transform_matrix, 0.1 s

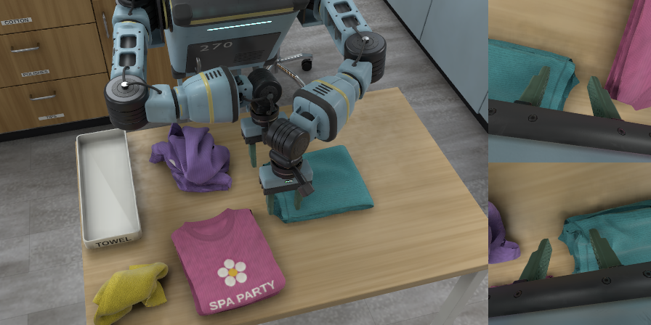R 466 0 825, 20 1 -98, 0 100 1, 55. L 620 0 826, 10 -1 -99, -1 -100 1, 55. Base. Camera 1322 -282 1828, -64 17 -75, 24 97 1
right matrix: -0.979 -0.004 0.204 0.466 -0.002 1.000 0.010 0.000 -0.204 0.010 -0.979 0.825; gripper: 0.055
left matrix: 0.995 -0.008 0.101 0.620 -0.008 -1.000 -0.006 0.000 0.101 0.005 -0.995 0.826; gripper: 0.055
base: 0.000 0.000 0.000

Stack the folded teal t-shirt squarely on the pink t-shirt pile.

right matrix: -0.979 -0.004 0.206 0.467 -0.002 1.000 0.010 0.008 -0.206 0.010 -0.979 0.822
left matrix: 0.995 -0.008 0.102 0.620 -0.008 -1.000 -0.004 0.008 0.102 0.003 -0.995 0.822
